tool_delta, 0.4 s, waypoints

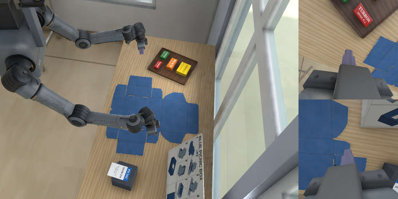R 93 1418 756, 26 97 3, 13 0 -99, 0. L 8 1422 1393, 10 100 2, 14 0 -99, 0. Base. Camera 2324, 4 82 57, 100 -4 0

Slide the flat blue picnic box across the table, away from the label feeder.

R500498501 L500499500500500500501 B453541391
